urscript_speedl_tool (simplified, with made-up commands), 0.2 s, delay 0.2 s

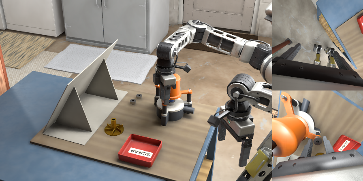R 101 822 1274, 0 100 0, 28 0 -96, 36. L 267 730 856, 0 100 0, -31 0 95, 110. Base. Camera 963, -1 52 85, 100 1 0

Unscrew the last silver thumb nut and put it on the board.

right: speedl(in_tool([0.000, 0.000, 0.000, 0.00, 0.00, 1.33]), a=5)
right: rq_move(172)
left: speedl(in_tool([0.000, 0.000, 0.000, 0.00, 0.00, 0.00]), a=5)
left: rq_move(0)
set_base([0.000, 0.000, 0.00])
